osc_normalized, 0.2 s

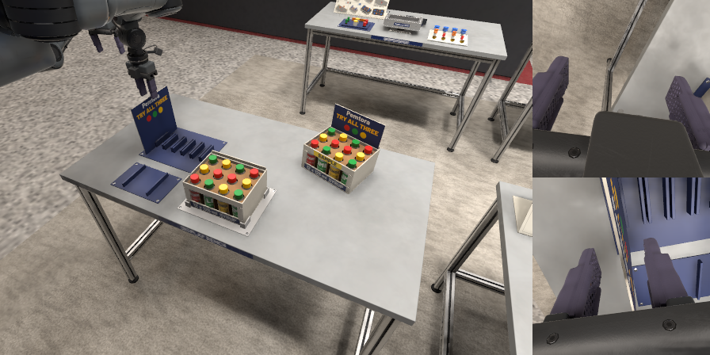R 452 67 226, 1 -2 -100, 8 -100 2, 42. L 576 393 285, 7 0 -100, 32 -95 2, 94. Base. Camera -284 -867 826, 63 36 -68, 50 -87 1

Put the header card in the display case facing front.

[0.001, 0.000, 0.000, 0.009, 0.012, 0.000, 0.11, 0.000, 0.000, 0.000, 0.000, 0.000, 0.000, -1.00, 0.000, 0.000, 0.000]
